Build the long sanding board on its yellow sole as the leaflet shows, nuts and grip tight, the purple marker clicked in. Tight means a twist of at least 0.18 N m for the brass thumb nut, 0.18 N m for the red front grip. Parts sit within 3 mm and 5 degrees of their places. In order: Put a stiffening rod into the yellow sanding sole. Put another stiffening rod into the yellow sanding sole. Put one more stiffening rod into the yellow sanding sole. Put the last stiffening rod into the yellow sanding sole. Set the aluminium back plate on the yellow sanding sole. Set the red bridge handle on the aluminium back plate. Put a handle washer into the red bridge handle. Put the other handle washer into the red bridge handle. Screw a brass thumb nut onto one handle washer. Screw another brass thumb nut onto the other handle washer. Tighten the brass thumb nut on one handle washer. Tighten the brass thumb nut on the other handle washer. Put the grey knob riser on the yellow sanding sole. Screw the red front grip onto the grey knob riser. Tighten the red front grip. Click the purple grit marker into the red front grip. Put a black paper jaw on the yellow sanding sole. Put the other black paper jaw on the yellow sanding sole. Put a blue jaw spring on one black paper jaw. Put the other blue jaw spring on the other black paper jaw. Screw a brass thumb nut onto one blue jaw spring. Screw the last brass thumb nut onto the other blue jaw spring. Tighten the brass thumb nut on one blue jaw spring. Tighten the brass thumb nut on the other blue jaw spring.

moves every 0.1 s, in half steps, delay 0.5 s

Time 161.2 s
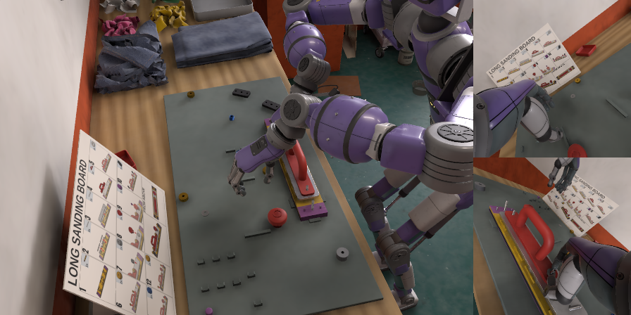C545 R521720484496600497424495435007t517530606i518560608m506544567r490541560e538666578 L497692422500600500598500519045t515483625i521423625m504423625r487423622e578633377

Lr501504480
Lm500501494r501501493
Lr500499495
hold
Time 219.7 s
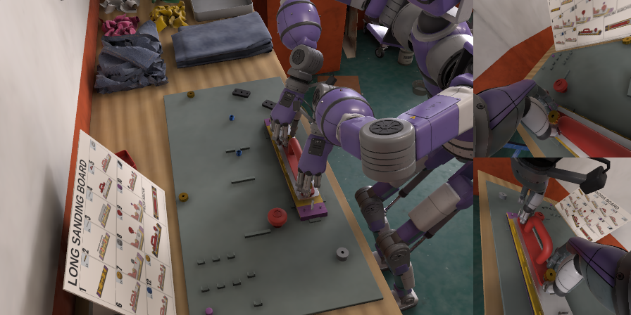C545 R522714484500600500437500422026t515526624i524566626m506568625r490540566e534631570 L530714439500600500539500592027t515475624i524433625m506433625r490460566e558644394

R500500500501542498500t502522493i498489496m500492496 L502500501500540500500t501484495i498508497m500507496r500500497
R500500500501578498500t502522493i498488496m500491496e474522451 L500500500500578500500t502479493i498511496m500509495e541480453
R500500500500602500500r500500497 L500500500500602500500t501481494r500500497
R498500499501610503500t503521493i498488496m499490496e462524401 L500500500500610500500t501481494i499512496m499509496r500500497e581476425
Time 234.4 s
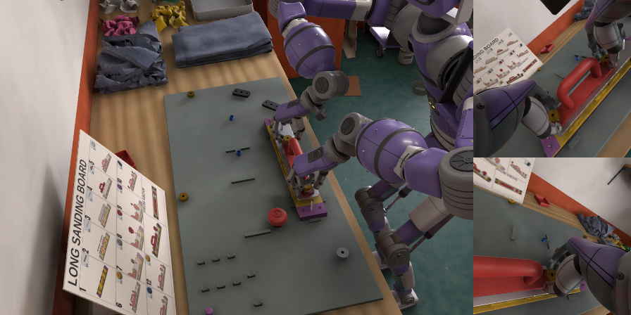C545 R521715484500600500404500527029t515524624i524567625m506568626r490542557e525636542 L531715438501600501600499500028t516475624i524431626m506431626r490459558e584643372

L500498500498468499500
R499498497498494499500 L501500498
R501500498
L500500500498500499500
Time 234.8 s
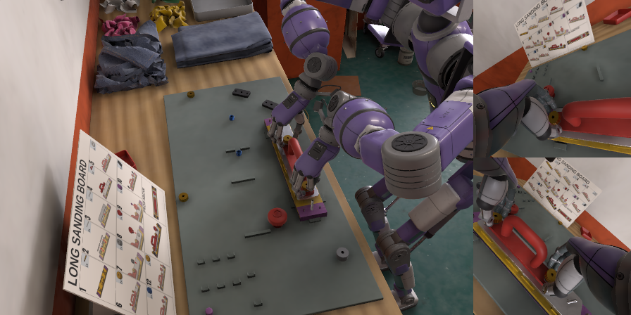C545 R522715484500600501414501449033t515523624i524570625m506571626r490540564e530631562 L530715439500600501568499573034t515477624i524429626m506428625r490460565e564645386

hold
L500500500
R500500500
hold
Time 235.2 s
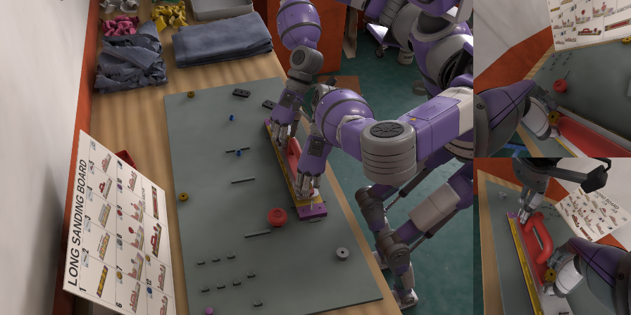C545 R522715484500600500437500422033t515523624i524570625m506571626r490540565e534631569 L530715439500600501539499592033t515478624i524429626m506429625r490460566e558645393

hold
R501502503t500504500i500495500m500495500 Lt500496500i500505500m500505500
Rt500505500m500494500e501510507 L499500502t500495500i500506500
Ri500495500m500494500e500514504 L499500502500502500500i500506500m500505500
R500500500503502499500t500504500i500495500m500494500e498512504 Lt500496500i500506500m500505500
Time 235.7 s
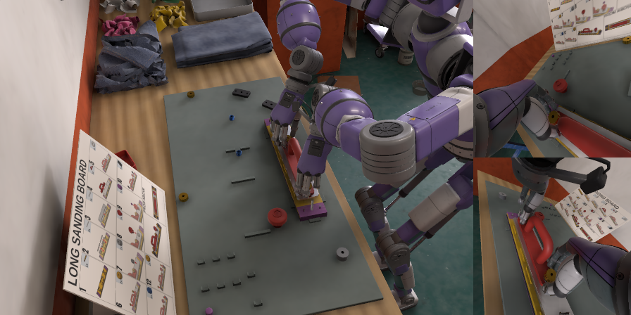C545 R522715484500600499437499423033t515523624i524570625m506571626r490540565e534631570 L530715439500600500539500592033t515478624i524429626m506429625r490460566e558645394

Rt500504500i500495500m500494500 L500500500500502500500t500496500i500506500m500505500
R500502500500504500500t500504500i500495500m500494499 L502502501500504500500t500496500i500506500m500505500
R500500500500510500500t501503499i499498499m500497498 L502500501500510500500t500499500i500502499m500501499
R502500501500522500500t501512497i499495498m499494497r500500498 L502500501500522500500t501492498i499505498m500504498r500500499
R502500501500554500500t502520494i498491497m499491496r500500497 L500500500500556500500t501484495i498509496m500508496r500500497e527482466
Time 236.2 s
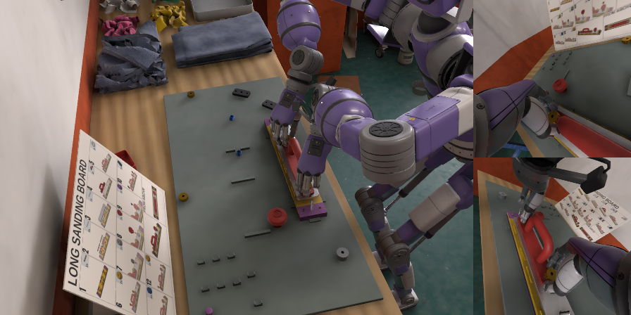C545 R522715484500600499437499423024t515527624i524566625m506566626r490540565e534632571 L530715439500600500540500592024t515473624i524435626m506433625r490460566e558645394

R500500500500590500500t502518494i499492497 L500500500502590501500t501479493i498512496m500510496
R500500500500606500500t502514496m500492497r500500497e462522410 L503500499502606501500r500500497e574476428
R498500499500610500500t502515495i498491497m500491496r500500497 L501500498500608500500i498512496m500510496r500500497
R498500499502612501500t502518494i498490497m500490496e470510392 L500500500500610500500e594486429
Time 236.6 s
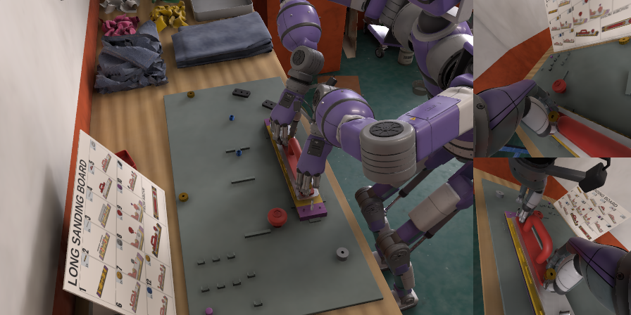C545 R522715484500600500434500425019t515528625i524563626m507563626r490540565e533634571 L530715439500600500543500590019t515472625i524438626m506436626r490460566e558644393

R500500500502612501500t502520493r500501497 L500500500500612500500r500500497
R500500500504606502500e489510405 L503500499503608499500e583482457
R499500502502598501500r500501497e496488421 L503500499503598499500t502480493m499510496r500499497
R499500502502568501500 L501500498502566501500
